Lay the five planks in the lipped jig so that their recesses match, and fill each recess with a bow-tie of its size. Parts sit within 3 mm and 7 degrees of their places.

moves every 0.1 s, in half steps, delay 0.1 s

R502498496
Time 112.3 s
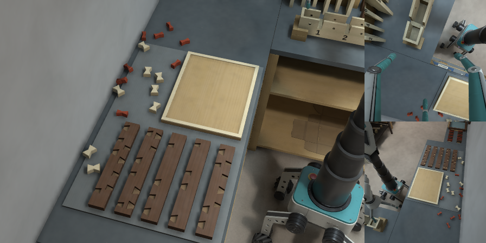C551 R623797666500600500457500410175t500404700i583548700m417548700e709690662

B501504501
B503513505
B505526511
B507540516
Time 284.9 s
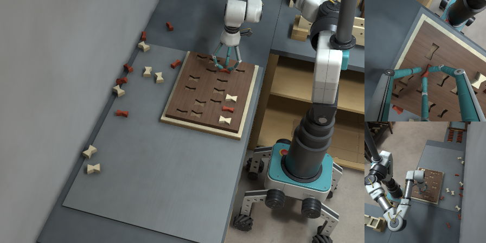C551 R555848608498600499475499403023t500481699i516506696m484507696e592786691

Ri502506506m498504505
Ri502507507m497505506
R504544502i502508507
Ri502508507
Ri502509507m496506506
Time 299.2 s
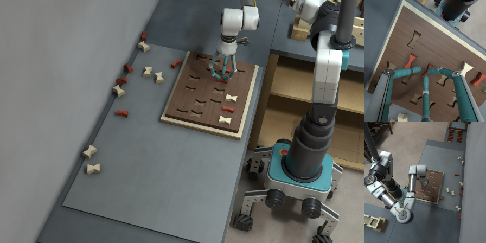C551 R550847594498600499474499403020t500478700i510509698m489509698e580785680

R488478498502512496500i530514505m474512505
R464478503502528498500i511504501m501498498
R436478507502546500500i486491496m514491495
R408490512502564502500i481489496m515491496
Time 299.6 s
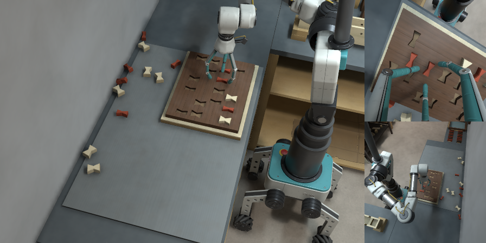C551 R548844594500600500468500405064t500475700i542524704m463522704e579783679

R388496516500578502500i485492496m509495497e484492478
R378498518500586502500e479492474
R374498520500590502500e475494468
R372500520500590502500i499499500e471498461
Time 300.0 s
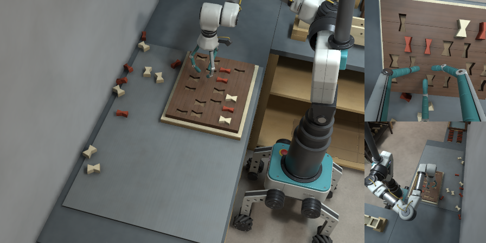C551 R530843597500600500431500428038t500475700i522513700m478513700e576781675

R372500520500590502500e467498453
R374498518500588502500e465498447
R376498518500588502500e463498441
R380500518500584502500
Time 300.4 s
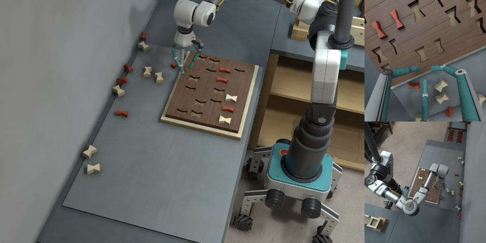C551 R508843601501600500403501474037t500475700i521512700m478513699e570780667

R392504518500578502500
R416510514502560502500
R444522507502542502500
R470530503502522502500
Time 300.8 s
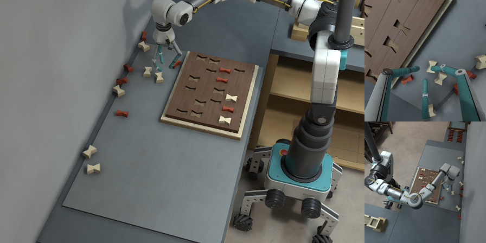C551 R487844605501600500403501524036t500475700i521512700m478513699e563780654

R488534500500510504500
R496530498
R500520498500500502500
R502510498
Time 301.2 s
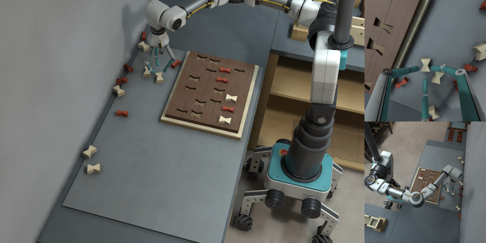C551 R484849605500600500405500531036t500475700i521512700m478513699e563783654

hold
hold
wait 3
R502500498
R502502498
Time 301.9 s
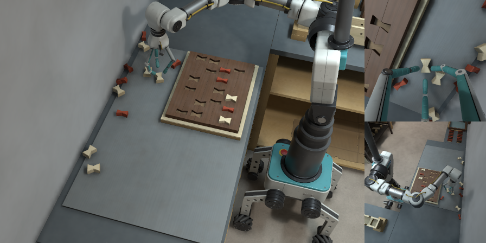C551 R484851605500600500405500530036t500475700i521512700m478513699e563784654

R502510498500502500500
R502520496
R502528496
R502532498t500503500i497499500m502499500e500514498
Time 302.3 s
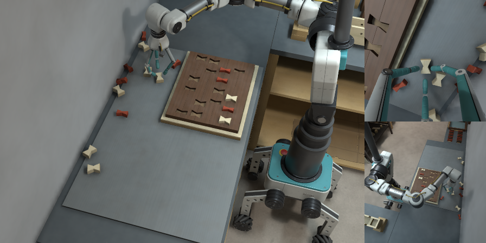C551 R484853605500600500405500531036t500475700i521512700m478513699e563785654

R502526498500500500500t500506500i496498500m504498500
R502516498i496497500m504498500
R502506498t500505500i496497500m504498500
Rt500505500i496497500m504498500
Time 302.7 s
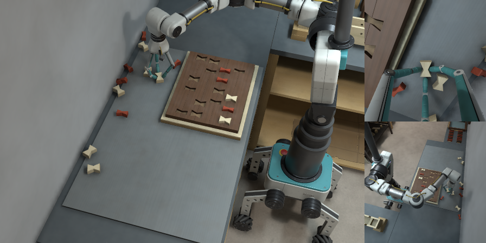C551 R484858605500600500405500531027t500481700i517510700m482511699e563786654

Rt500505500i495498500m504498500
Rt500506500i495498500m504498500
R502498498t500500499i500500499m504497500
Rt500504498i495496498m505497498
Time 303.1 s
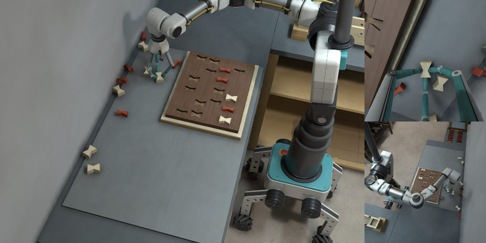C551 R484858605500600500405500531019t500486700i514509700m485509700e563787654

R502492498t500509497i489493496m509494496
R502484498
R502462498
R502442496i490493496
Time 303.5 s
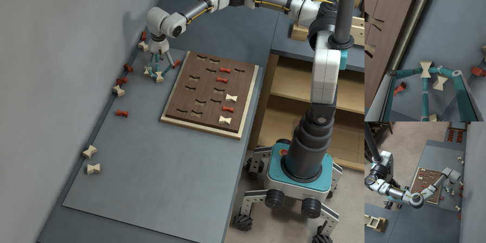C551 R484857605500600500405500531017t500486699i513508700m486508699e563786654

R510426494500496500500m509495497
R522424488500490500500
R548440477500476500500e510470520
R573460467500462500500e517480534
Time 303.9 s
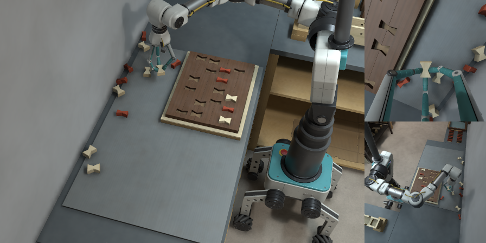C551 R486845604500600500404500528017t500486699i513508700m487508699e563781654

R603480452500446500500e523492546
R623492444500436498500e523502546
R635496437500430498500e521506540
R637498437500428498500t500509497i488492495m511494496e517506530
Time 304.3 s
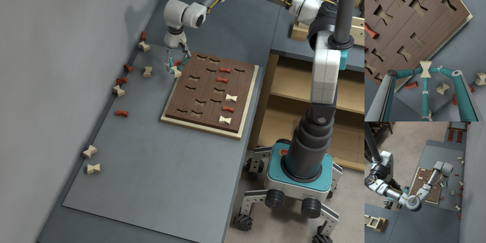C551 R506842595500600500400500491017t500486699i513508700m487508699e568779663

R639498435500428498500t500510496i486491494m512493495e514504524
R637498435500428498500t500511496i486490494m513492495
R631500439502432498500
R619502446502438498500
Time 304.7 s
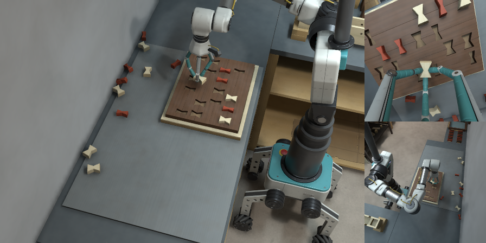C551 R527841585499600500411499454017t500487699i513508699m487508699e569779666

R593508456500450498500
R565514469500466498500t500507498i490493496m508495497
R536522483500482498500
R516524492500492498500
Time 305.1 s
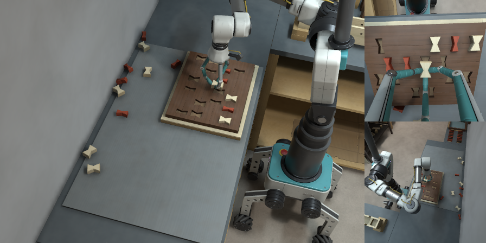C551 R543844578500600500428500430017t500486699i513508699m487508699e569781665

R504520496
R502512498
hold
R502500498
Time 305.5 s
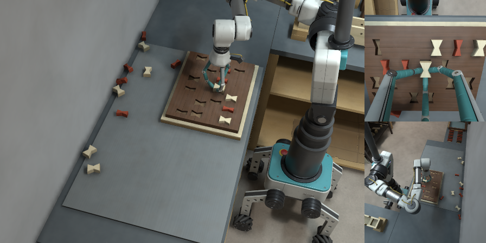C551 R544847578500600500429500430017t500486699i513508699m487508699e569783665

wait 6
R500500498500498500500
R500506498
R500512498
R502512498
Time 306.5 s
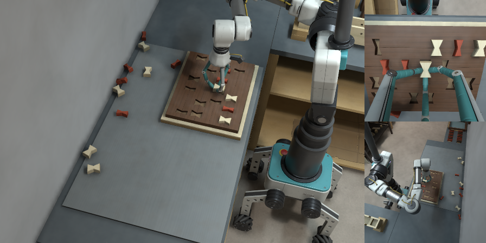C551 R544847578500600500430500429017t500486699i513508699m487508699e569783665

R502510498
hold
Rt500508498i489492496m511494497
Rt500510497i488491495m512493495
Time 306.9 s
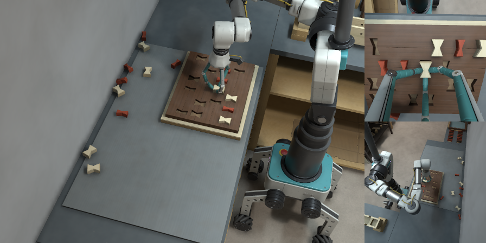C551 R544849578500600500430500429017t500487699i513508699m487508699e569784666

Rt500511497i486490495m513493495
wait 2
Rt500505499i493495498m507496498
Rt500499500i500499500m500499500
Ri501500500m499500500
Rt500499500i501501500m499501500
Rt500498500i502501500m499501500
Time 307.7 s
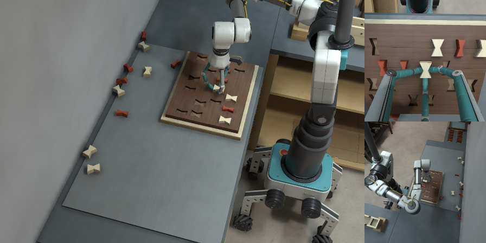C551 R544849578500600500430500429020t500485699i515509700m485509699e569784666

Rm499501500
hold
Rt500498500
R500494498
R502490496
R502482498502498502500t500499500
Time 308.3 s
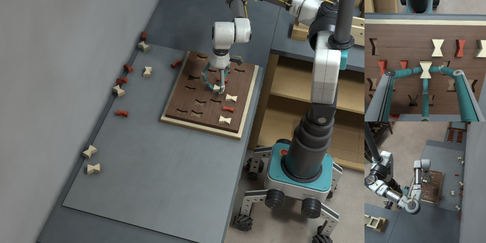C551 R544849578500600500430500429025t500481699i516509700m484510699e569784666

R504472498502494502500
R508470500500470500500m499500500
R516478502500434500500
R520490506500416500500e508502514
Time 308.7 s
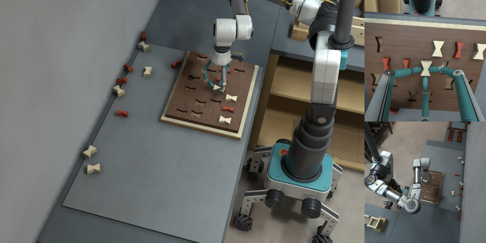C551 R544845578500600500437500423025t500481700i516509700m483510699e569782665

R518498506500426500500e508504514
R512508504500452500500
R506520500500476500500
R504534498i501500500
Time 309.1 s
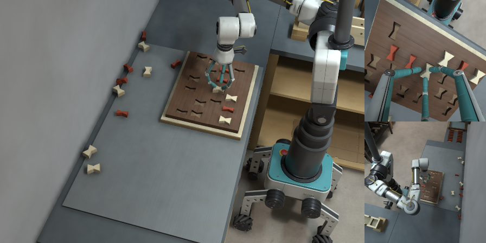C551 R547845579499600500472500404025t500481700i515510699m483510699e570782667

R502544498
R502550498m499502502
R502546500i501501502m499502503
R502544502i502503504
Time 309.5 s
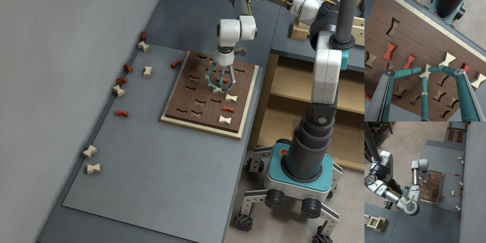C551 R547848579498600499475498403023t500481700i516507696m484507697e570785668

Rm499505504
Ri502505506m498506505
hold
Ri502506507m498507506
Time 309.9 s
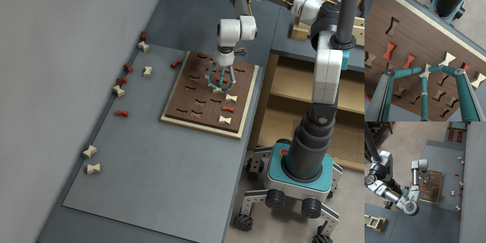C551 R546848579498600498475498403023t500481700i517507696m484506697e570785668

Ri502507507m497508506
Ri502507507m497509506
Ri502508507m497509506
R504542502m496510506
R504538502i503509507
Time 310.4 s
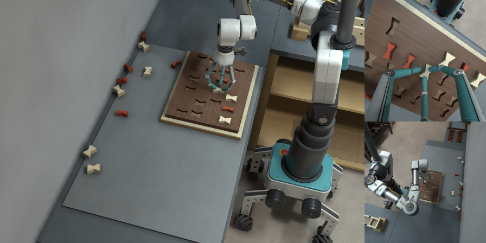C551 R546847579498600498475498403023t500481700i516507698m484507698e570785668

R504524502t500495500i508512506m491514505
R502504500i509513506m490514505
R496488500504506498500i511512505m489514504
R486476502502512500500i512511504m488512503
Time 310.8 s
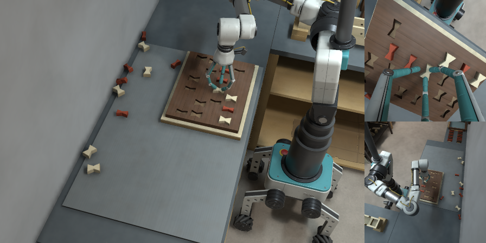C551 R547846580499600499475499403031t500476700i516512701m483513701e570784668

R468474511502528502500i510508502m491506501
R442478525502546504500i501498498m502494497
R415488540502566504500i495492496m506490496
R395496548500580506500
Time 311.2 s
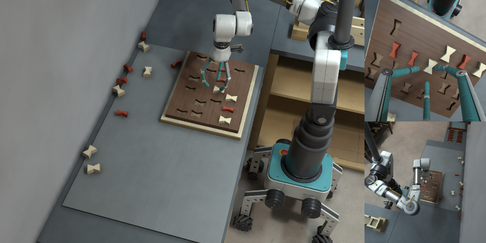C551 R542843581498600500462499408049t500476700i527520703m473521703e570782668

R383498552498586508500i497495498m503496499e506496508
R381500554498590510500e502496502
R379498554498590510500e498496496
R379498554498590510500
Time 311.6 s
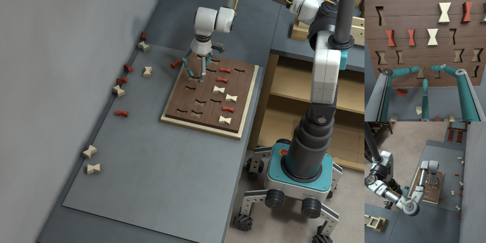C551 R522843591495600501422497437037t500476700i522512700m479512700e571781669

R379498552496590510500
R379498552494590512500
R381500552494588512500
R381500554492588512500e479502466
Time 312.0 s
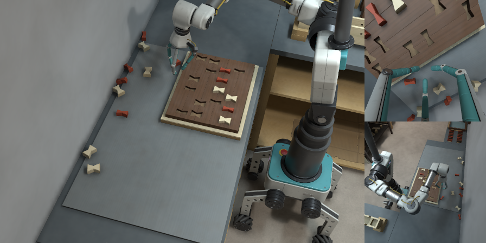C551 R498842602491600503401491494036t500476700i522512700m479512700e568781664

R387500550492584512500
R399502546492576512500
R421510536494560510500
R446522523496540506500
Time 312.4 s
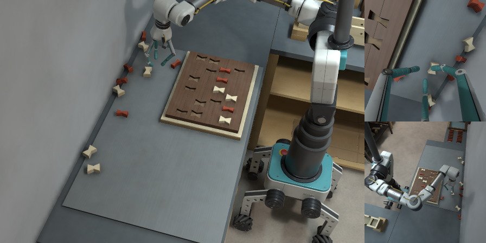C551 R478843611487599503410486542036t500476700i522512700m479512700e564782657

R470530511498522504500
R488534502500510502500i499500500
R498530500
R502520498
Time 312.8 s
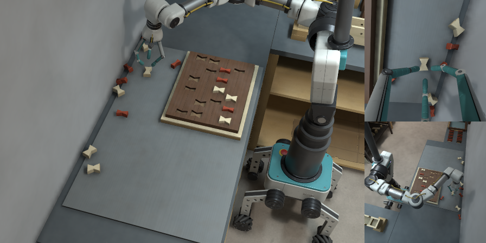C551 R472847613486599504417486554036t500476700i522512700m479512700e563784655

R502510498
hold
hold
R502500498
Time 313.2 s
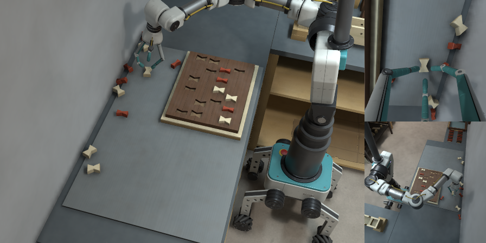C551 R472850613485599504418485555036t500476700i521512700m479512700e563786655

hold
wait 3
R502502498
R504510496500500502500
R504522496
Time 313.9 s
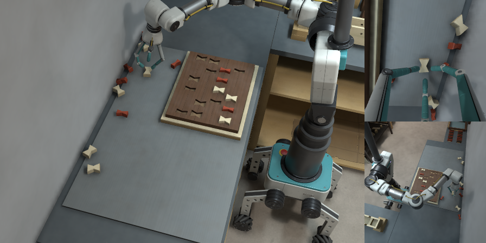C551 R472851613485599504418485555036t500476700i521512700m479512700e563786656

R504530498
R502534498t500503500i497498500m503498500e500514498
R500528498t500505500i495497500m505497500
R502518498t500505500i495497500
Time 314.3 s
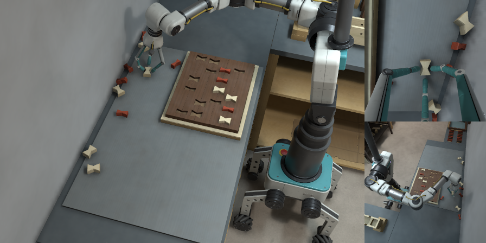C551 R472856613484599504418485555032t500478700i519511700m480511700e564789656

Rt500505500i495497500m505497500
Rt500505500i495497500m505497500
Rt500505500i495497500m505497500
Rt500501500i498499500m501499500
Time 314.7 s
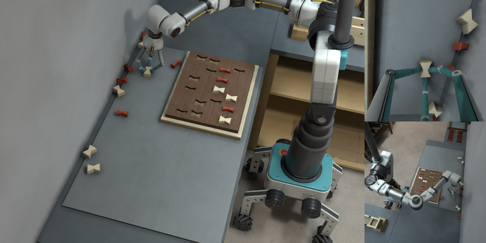C551 R472858613484599504418485555019t500484700i514508701m486508700e564789656

Rt500504498i493496497m506496497
Rt500509497i488493495m512493495
R502492496t500512496i485491494m515492494
R502482496i486492494
R502460496
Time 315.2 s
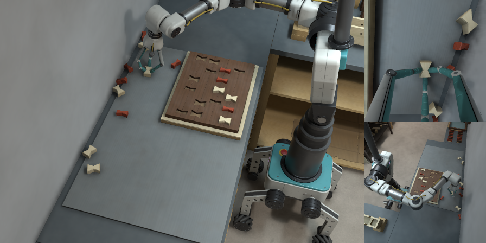C551 R472858613484599504418485555017t500485699i513507700m487507699e564789656

R504438498i486491494
R512424500500494500500
R526422501500486498500
R556442507500468496500
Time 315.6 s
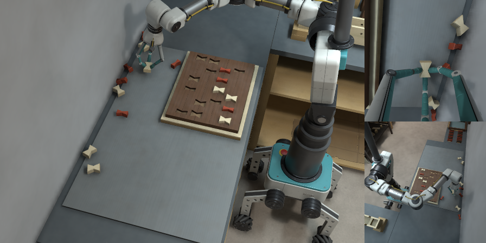C551 R473849613484599504417485554017t500485699i512507699m487507699e564785657

R586462512502450496500e541484573
R620482516502432496500e560496599
R640492519500422496500e572502607
R650498519500416494500
